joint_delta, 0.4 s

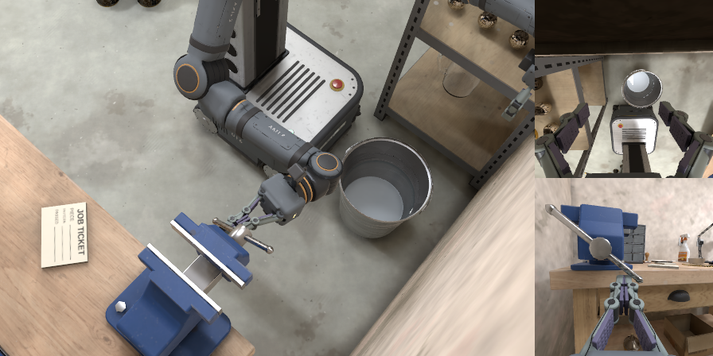R joints 0 36 94 -70 -102 84, 386 -615 872, -18 -95 26, -98 19 0, 0. L joints 49 -16 54 -11 -104 10, 623 75 714, 0 0 -100, 0 -100 0, 106. Torso joints 538. Camera 631 -816 1795, -26 32 -91, 75 66 2

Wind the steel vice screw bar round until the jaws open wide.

R421663644637384460500 L498500505500498499500
